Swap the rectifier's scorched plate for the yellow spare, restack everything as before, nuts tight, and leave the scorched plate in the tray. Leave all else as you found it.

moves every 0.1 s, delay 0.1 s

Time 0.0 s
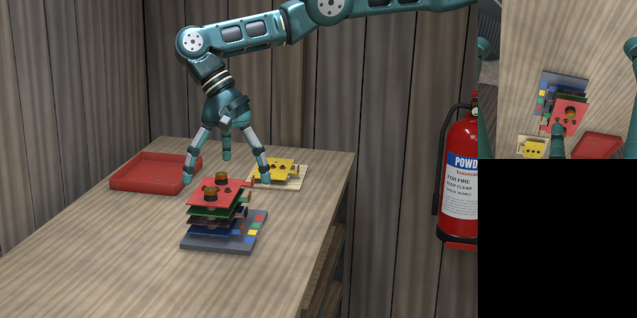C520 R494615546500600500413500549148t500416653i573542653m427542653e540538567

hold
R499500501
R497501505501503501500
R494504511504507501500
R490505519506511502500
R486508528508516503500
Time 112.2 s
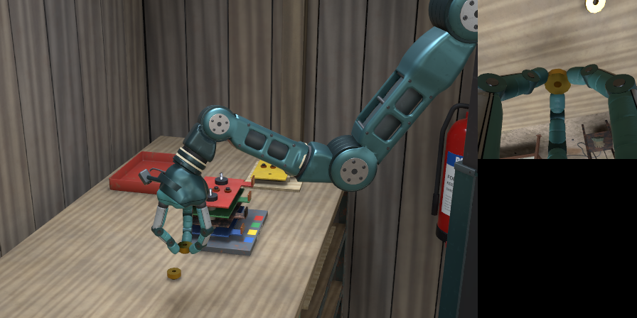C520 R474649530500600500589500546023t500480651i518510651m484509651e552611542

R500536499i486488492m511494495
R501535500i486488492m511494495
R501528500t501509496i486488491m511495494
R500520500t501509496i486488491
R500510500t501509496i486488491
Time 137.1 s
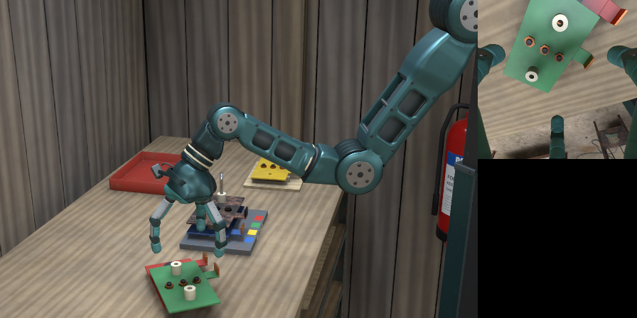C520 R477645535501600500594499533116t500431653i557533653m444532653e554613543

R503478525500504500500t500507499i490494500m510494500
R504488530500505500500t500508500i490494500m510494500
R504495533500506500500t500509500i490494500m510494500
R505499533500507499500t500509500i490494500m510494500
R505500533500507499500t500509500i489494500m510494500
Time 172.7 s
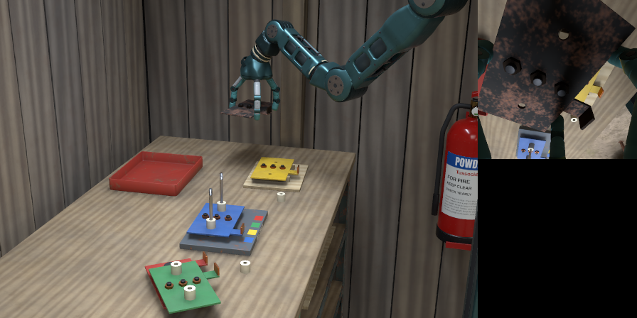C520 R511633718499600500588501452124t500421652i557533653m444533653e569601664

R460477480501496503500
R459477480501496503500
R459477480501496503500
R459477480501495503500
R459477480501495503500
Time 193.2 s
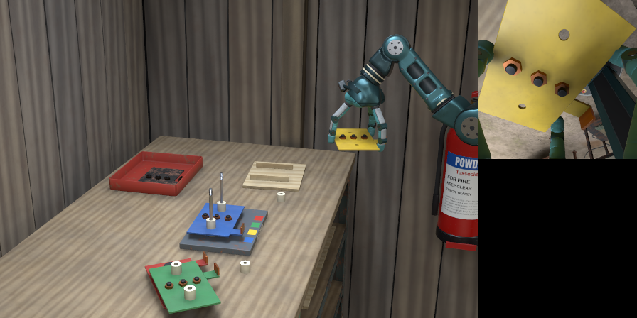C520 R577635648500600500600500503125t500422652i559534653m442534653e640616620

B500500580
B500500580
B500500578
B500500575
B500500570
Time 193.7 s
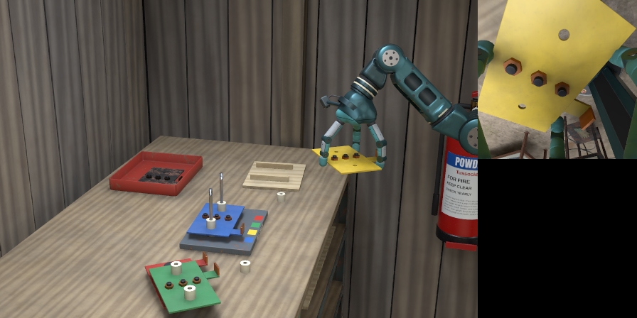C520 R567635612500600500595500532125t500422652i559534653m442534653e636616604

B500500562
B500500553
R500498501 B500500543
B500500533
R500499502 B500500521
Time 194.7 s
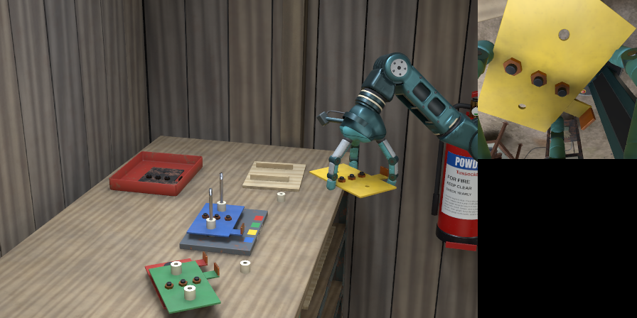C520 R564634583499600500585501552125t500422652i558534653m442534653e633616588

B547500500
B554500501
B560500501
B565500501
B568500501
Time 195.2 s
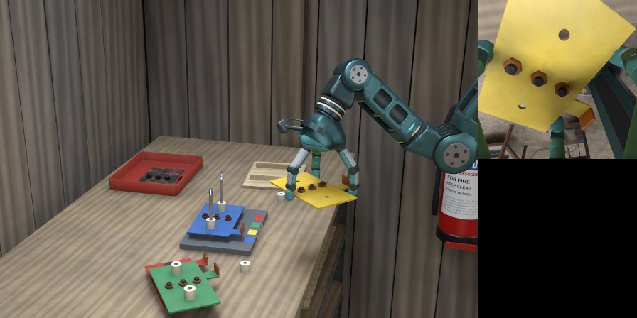C520 R539635569500600500585500552125t500422652i558534653m442534653e611616576

B569500501
B568500501
B565500501
B559500501
B552500500
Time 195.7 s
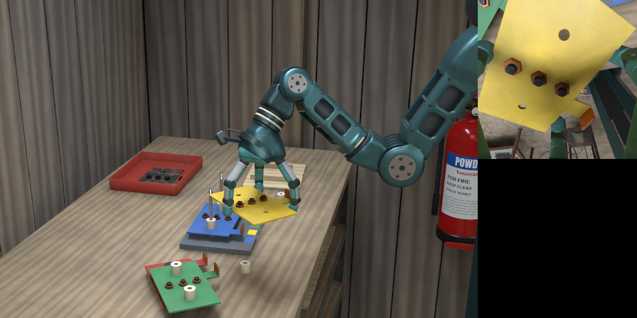C520 R508635551500600500585500553125t500422652i558534653m442534653e580616559

B544500500
B535500500
B525500500
B513500500
hold
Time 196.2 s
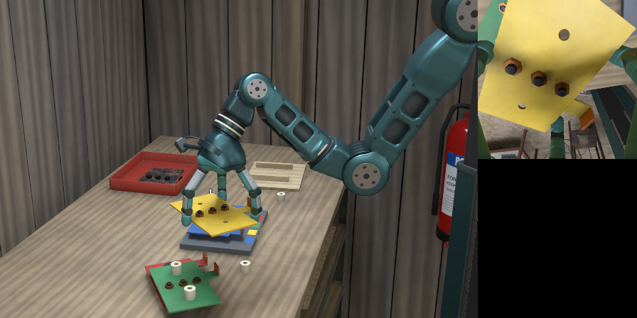C520 R491635542500600500585500553125t500422652i558534653m442534653e561616548

hold
hold
hold
hold
hold
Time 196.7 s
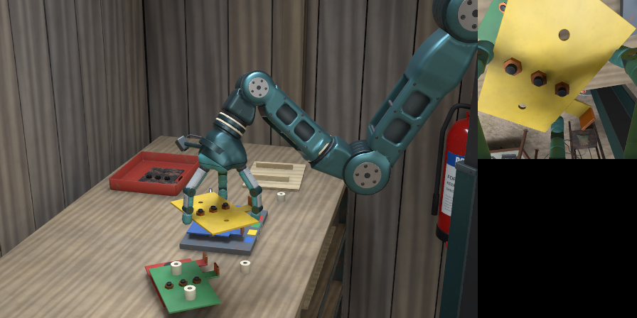C520 R492635542500600500585500553125t500422652i558534653m442534653e560616548

hold
hold
hold
R501499506500502500500
R500499513500505500500
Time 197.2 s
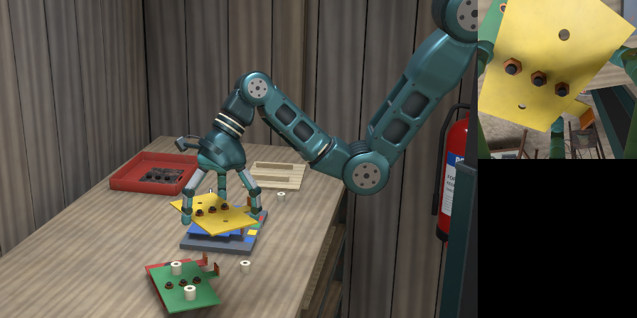C520 R491635542500600500585500553125t500422652i558534653m442534653e560616548

R500499524500508500500
R500499533500511500500
R501499542500514500500
R501499547500517501500
R501499550500518501500
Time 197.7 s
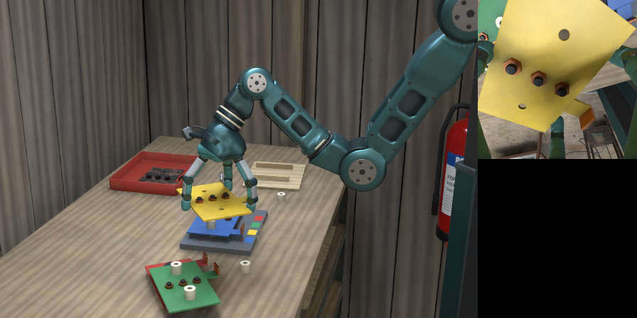C520 R492635559500600500594500535125t500422652i558534653m442534653e560615552

R500499550500517500500
R500499550500517500500
R501499549501517500500
R501498550501517500500
R501498549501517500500
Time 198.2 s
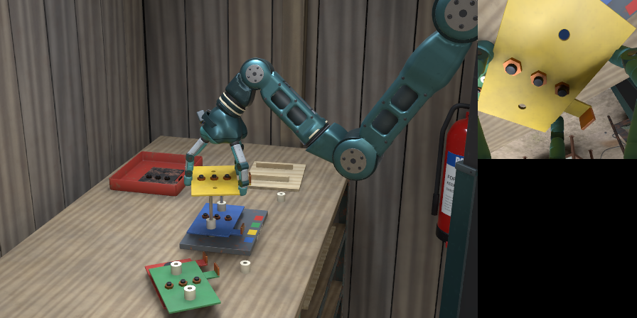C520 R492635585500600500600500504125t500422652i558534653m442534653e560614562

R501499545500516501500
R501501538500514501500
R501508528501510500500
R500516518501506500500
R500519508
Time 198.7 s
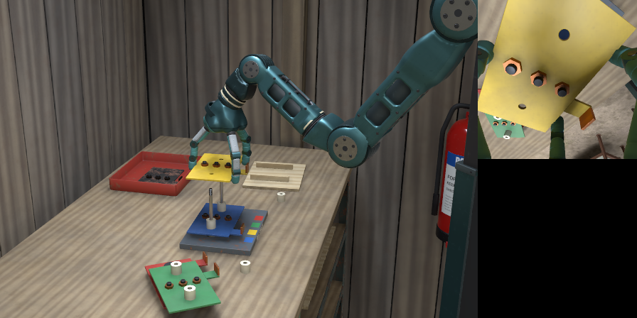C520 R492637605500600500598500479125t500422652i558534653m442534653e559610571

R500516502
R500509499
hold
hold
hold
R500501500
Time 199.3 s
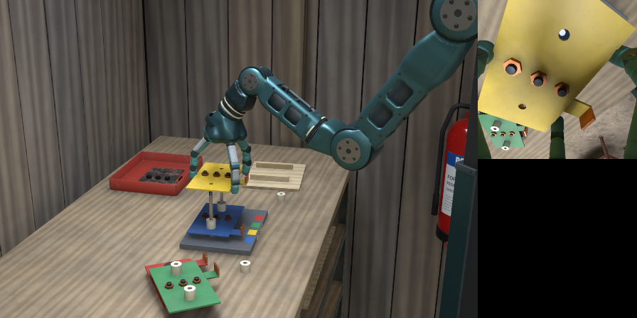C520 R492643606500600500598500478125t500422652i558534653m442534653e561612570

R500503500
R500504499
R500503499
R500503500
R501503500
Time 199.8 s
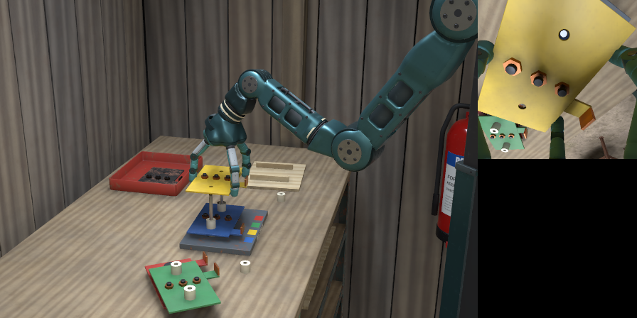C520 R492645606500600500598500478125t500422652i558534653m442534653e561612570

hold
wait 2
R500500500
R500502500
R500504500
R500505500
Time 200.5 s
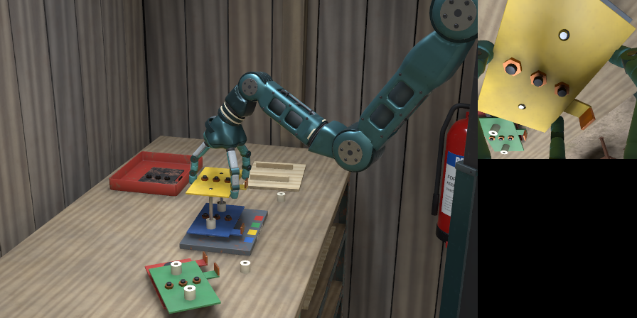C520 R492646606500600500598500478125t500422652i558534653m442533653e561612570

R500504500
R500503500
R500503499
R500504499
R500504500
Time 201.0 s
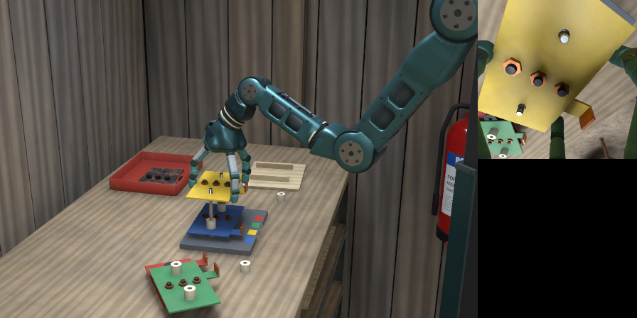C520 R492649606500600500598500478125t500422652i558534653m442533653e562613569

R501504500
R501504500
R500505500
R500505500
R500505500
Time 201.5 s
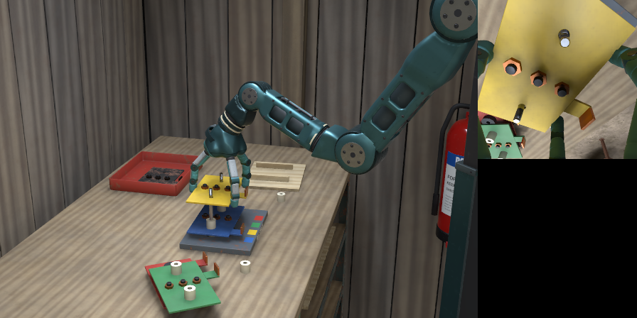C520 R492652606500600500598500478125t500422652i558534653m442533653e563613569

R500504500
R501504500
R501505499
R500505499
R500505500
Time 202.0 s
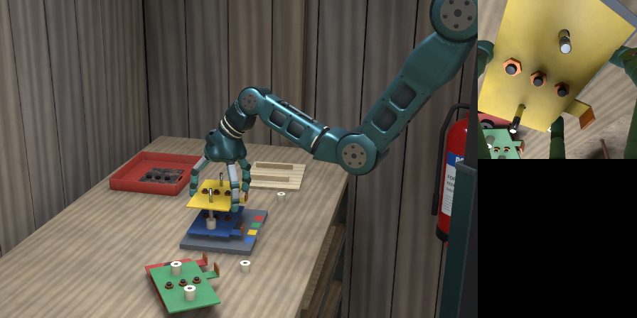C520 R492655606500600500598500478125t500422652i558534653m442533653e563614568

R500504500
R501504500
R500504500
R500505500
R500505500
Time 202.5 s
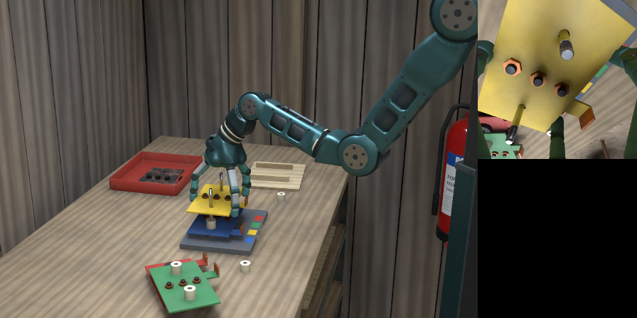C520 R492658606500600500598500478125t500422652i558534653m442533653e564614568

R500505500
R500504500
R500504500
R501505500
R501505500
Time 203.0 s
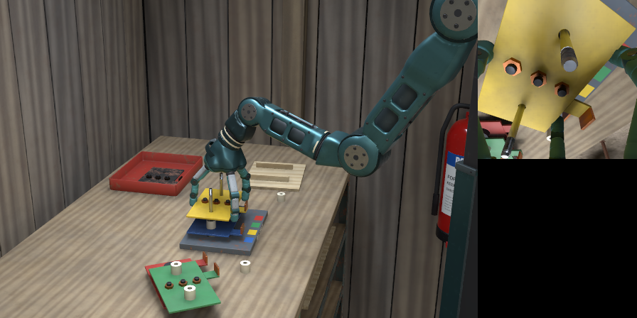C520 R492661606500600500598500478125t500422652i558534653m442533653e564614568

R500504500
R500504500
R500505499
R500504499t500509502i494497501m506497501
Rt500503502i502501502m497501502
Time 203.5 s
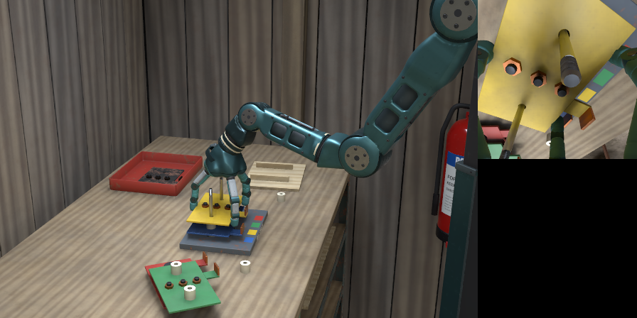C520 R492664606500600500598500478125t500422652i558534653m442533653e565615568

Rt500497501i511507500m488507500
Rt500495501i514508499m486508499
R501500500t500494500i512507498m487507498
Rt500497500i506503499m494503499
hold
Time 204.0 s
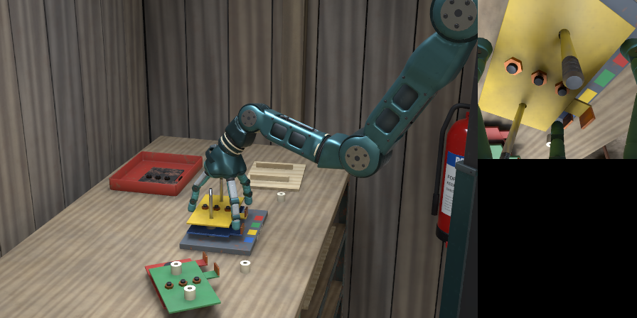C520 R492664606500600500598500478148t500416653i572541653m428541653e565615567

hold
hold
Ri499500500
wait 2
R500491500
R500481500t500503500i498499500m503498500
R500471500t500509500i493496500m508495500
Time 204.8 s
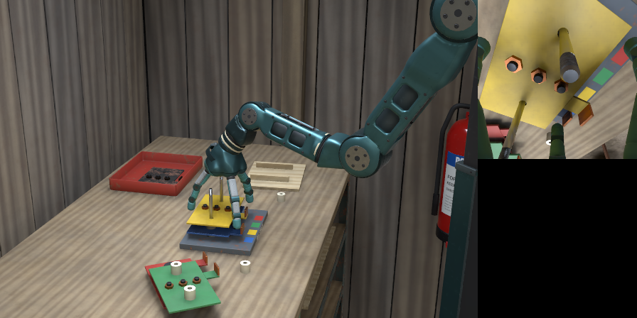C520 R492662606499600500598501478148t500415653i573542653m426542652e565615567

R500464500t500512500i490494500m510494500
R500459500t500510500i490494500m510494500
R500458499t500507500i491495500m510494500
R501462496t500505500i491495500m510494500
R502468491500498499500t500505500i491495500m510494500
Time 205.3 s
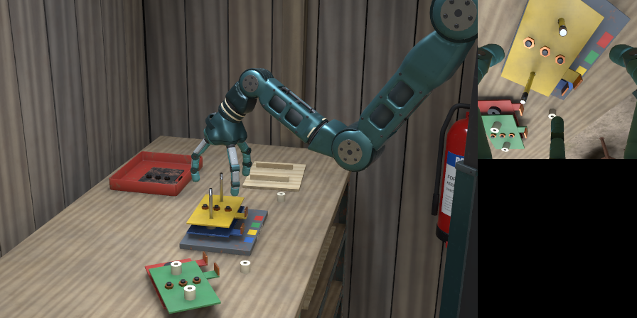C520 R492642606499600500598501478120t500430653i559534653m442534653e561612570

R505480481500495499500t500506500i491495500m510494500
R506491473500493500500t500507500i490494500m510494500
R508498468499492500500t500508500i490494500m510494500
R508499467499491500500t500508500i490494500m510494500
R508500467500491500500t500509500i490494500m510494500
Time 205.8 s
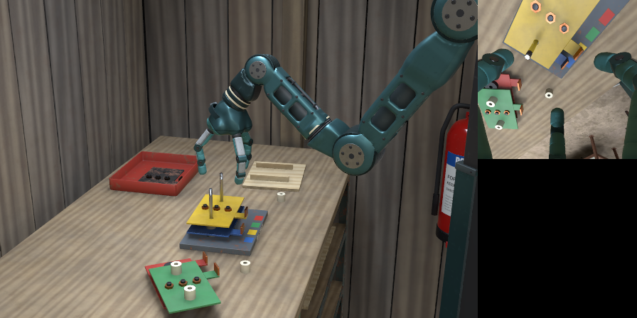C520 R495634594499600500599501489091t500441653i545526653m457525653e561613567

R507501468500492499500t500509500i490494500m511494500
R507500469500492499500t500508500i489494500m511494500
R507500468499492500500t500510500i489494500m511494500
R508501468499492500500t500512500i489494500m511494500
R508503468500492500500t500512500i493496500m505497500
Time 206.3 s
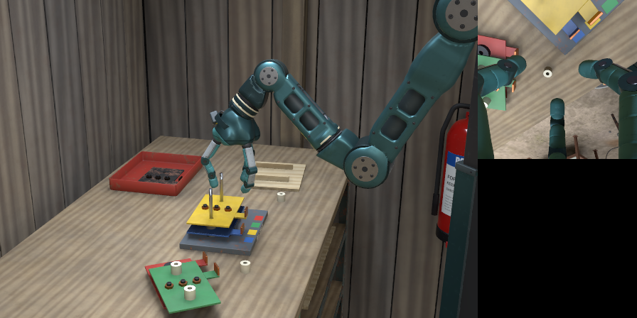C520 R499635577499600500600501504057t500455653i529517653m472516653e565617559

R507507470500492500500t500513499i495497499m505497499
R506512472500492500500t500514499i496498499
R506521476499493500500t500503499i496497499m505497499
R505528480499495500500t500503498i491495497m508495497
R503533487500497500500t500504500i499500500m500500501
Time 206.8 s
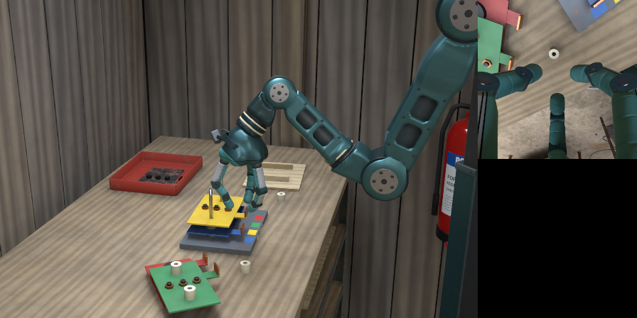C520 R502642562499600500598501518035t500471652i521512652m480512652e572620552

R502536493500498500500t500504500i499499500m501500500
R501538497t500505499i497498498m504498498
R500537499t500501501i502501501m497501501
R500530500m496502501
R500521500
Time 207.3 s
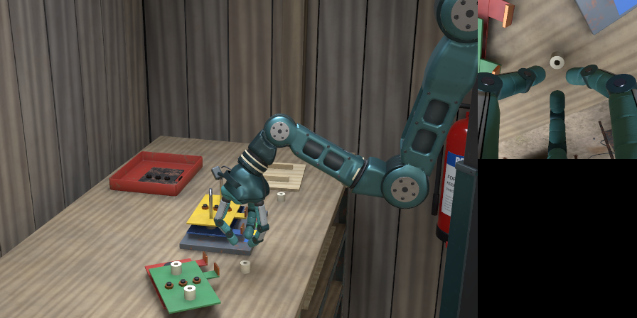C520 R503661559500600500598500520028t500476652i518511651m482510651e581623549

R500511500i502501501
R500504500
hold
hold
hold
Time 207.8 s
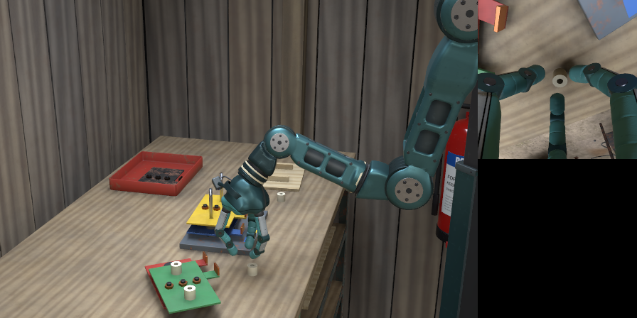C520 R503665559499600500598501520033t500475653i521512653m479512652e583624549

hold
hold
R500492500
R501484499
R504481497500499500500
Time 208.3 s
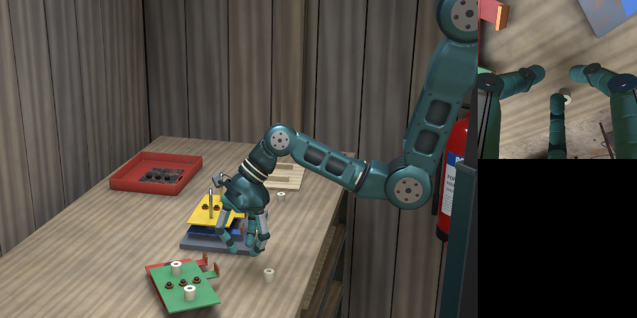C520 R503663559499600500598501520033t500475653i521512653m479512652e583624549

R510484492500498500500
R519491486500496499500
R526498481500495499500
R525508482500495500500
R519515486500497500500
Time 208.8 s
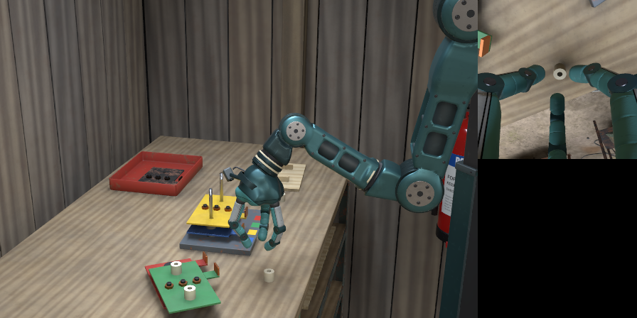C520 R511658553500600500597500526033t500475653i521512653m479512652e587625547

R510518492
R503516497
R500510500
R500504501500499500500
hold
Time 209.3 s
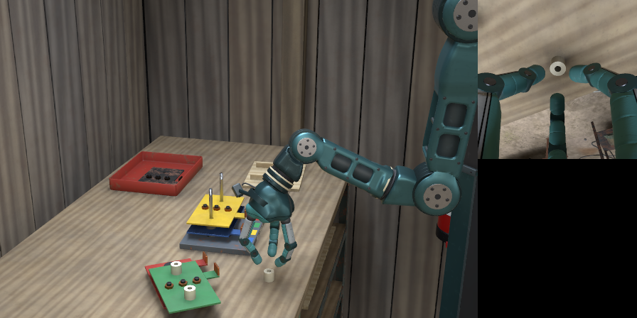C520 R515665550500600500596500528033t500475653i521512653m479512652e595626546

hold
R500506500
R499513501500501500500
R499516501
R500516500
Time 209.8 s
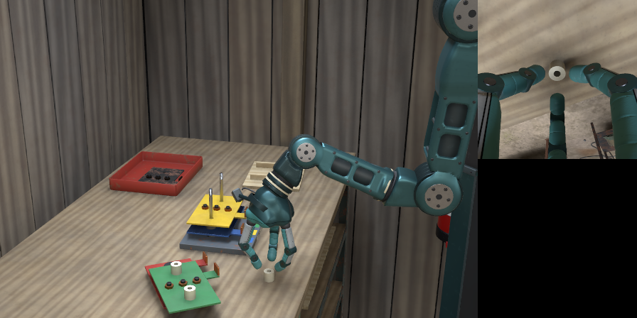C520 R515668550500600500596500528033t500475653i521512653m479512652e595626546

R500514500
R500510500
R500506500
R500502500
hold
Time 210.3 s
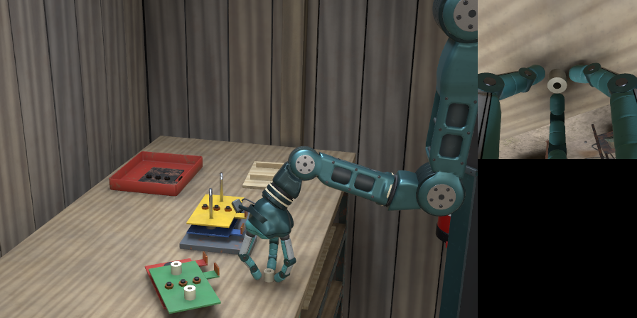C520 R515674550500600500596500528033t500475653i521512653m479512652e597626545

Rt500504500i497499500m502499500
Rt500509500i493496500m507496500
Rt500502500i498499500m503498500
Rt500505498i494496498m506496498
Rt500503500i498499500m502499500
Rt500505500i496498500m504498500
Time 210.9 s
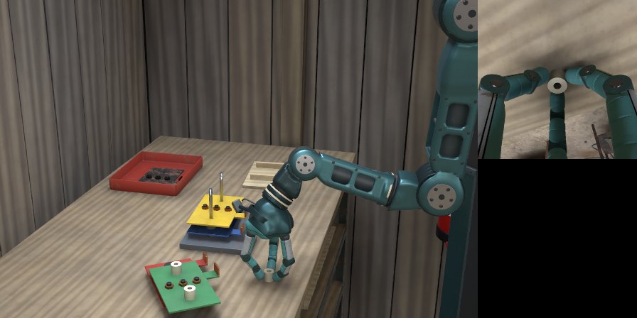C520 R515674550500600500596500528022t500481652i517510652m483510652e597626545

Rt500500499i499499500m501500500
Rt500503498i494497497m505497497
Rt500505497i492496495m507496496
hold
hold
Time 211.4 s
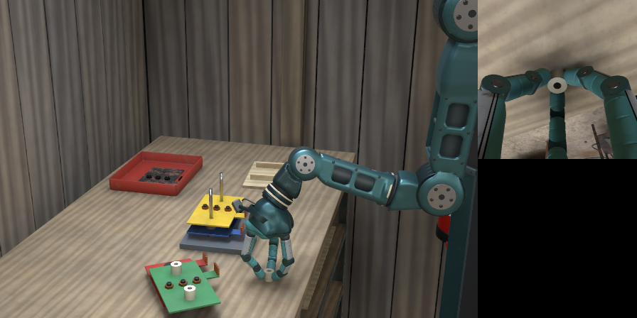C520 R515674550500600500596500528017t500483652i514508652m485509652e597626545

R500491500
R500480500i494497497
R500468500
R500461500
R500456500
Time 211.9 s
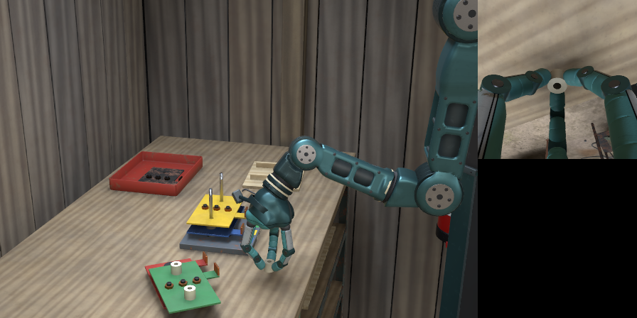C520 R515666550500600500596500528017t500483652i514508651m485508652e595626546

R499456501
R497457504500501500500
R493459509500502499500
R487464519500504499500
R480470528499506500500
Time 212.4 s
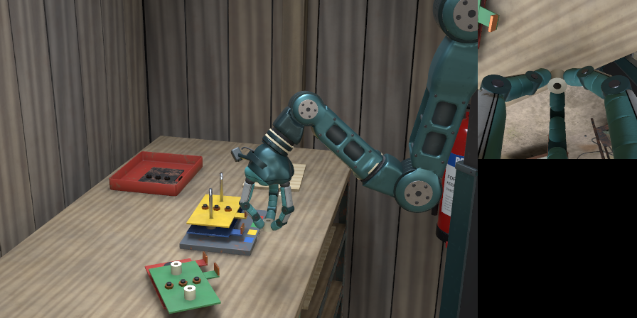C520 R514643552499600500596501527017t500483652i514508651m485508652e584624548

R474482537500508500500
R470491543500509499500
R469497545500510500500
R468499545500510500500
R468500545501510500500
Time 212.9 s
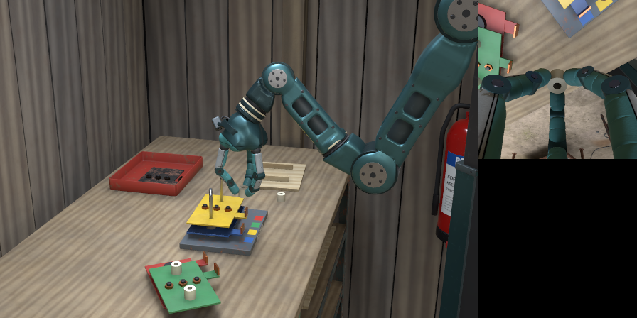C520 R500634572500600499599500512017t500483652i514508651m485508652e567618557

R469500544501510501500
R473502538501509501500
R478504531501507501500
R485509520501504501500
R493512509
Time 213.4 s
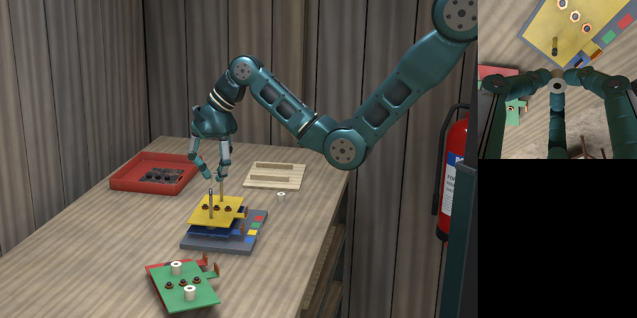C520 R486635593500600500600500496017t500483652i514508651m485508652e555609567

R498509502
hold
hold
R500500500500501500500
hold
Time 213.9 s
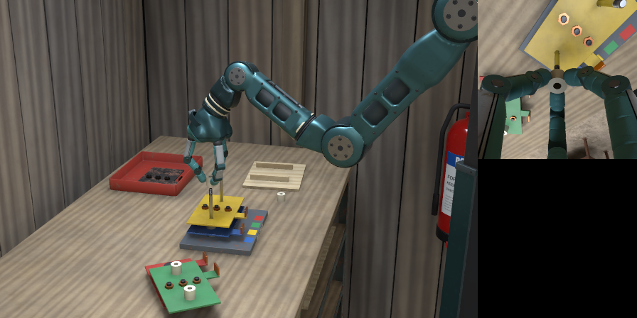C520 R484639595500600500600500495017t500483652i514508651m485508652e555609568

hold
hold
R500502499
R500504500
R500505500
R500505500
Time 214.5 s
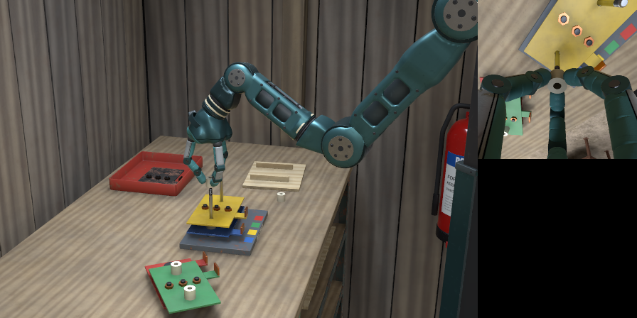C520 R484639595500600500600500494017t500483652i514508651m485508652e555609567

R500505500
R500504500
R500504500
R500505500
R500506500
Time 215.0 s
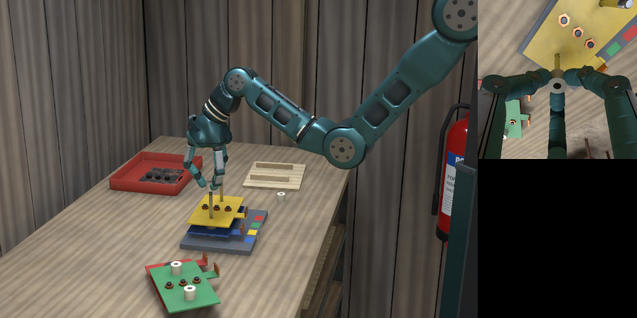C520 R483642595500600500600500494017t500483652i514508651m485508652e556610567

R500506500
R500505499
R500504499
R500504500
R500504500
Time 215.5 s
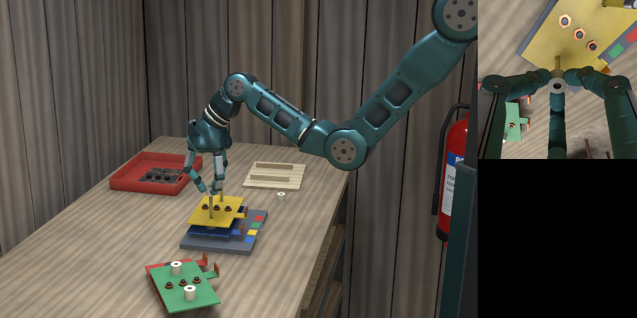C520 R483645595500600500600500494017t500483652i514508651m485508652e556610567

R501505500
R500505500
R500506500
R500505500
R500506500
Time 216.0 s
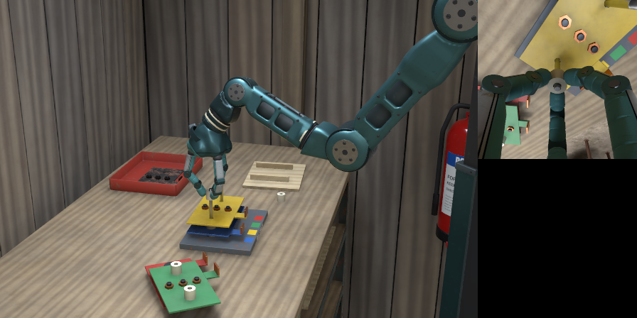C520 R483647595500600500600500494017t500483652i514508651m485508652e557611566

R500505500
R500506500
R500505500
R500505500
R500505500
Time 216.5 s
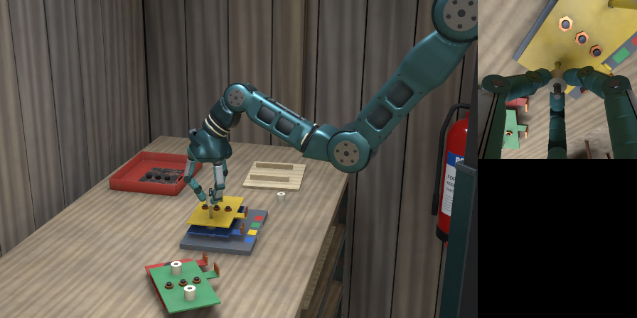C520 R483650595500600500600500494017t500483652i514508651m485508652e558611566

R500506500
R500506500
R500505500
R500505500
R500506500
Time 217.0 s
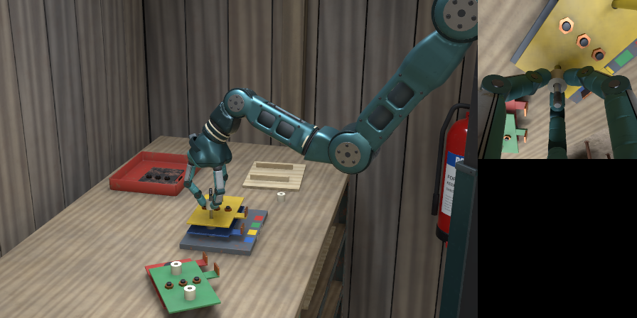C520 R483653595500600500600500494017t500483652i514508651m485508652e558612566

R501506500
R501506500
R500506500
R500505500
R500505499
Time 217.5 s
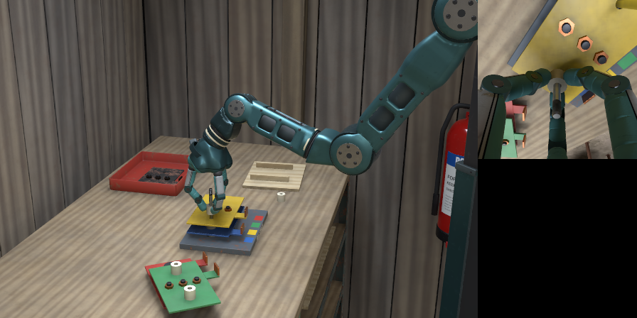C520 R483657595500600500600500494017t500483652i514508651m485508652e559612565

R500505499i495497498
R500505500t500504498i496498498m505497497
Rt500501499i499499499m502499499
R500501500t500499500i501500500m499500500
Rt500498500m499501500
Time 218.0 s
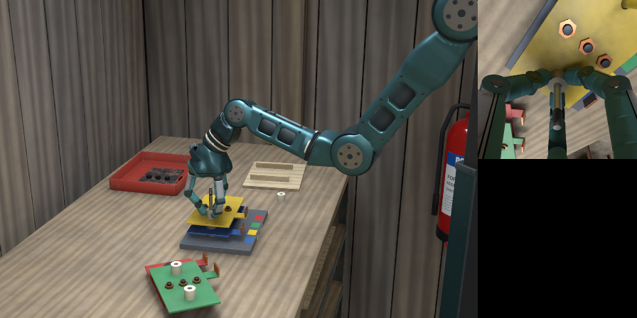C520 R483659595500600500600500494018t500483652i515509652m485508651e559613565

Rt500498500i501501500m498501500
Rt500498500i502501500m498501500
Rt500496500i504502500m496502500
Rt500496500i504502500
Rt500496501i504502501m497502501
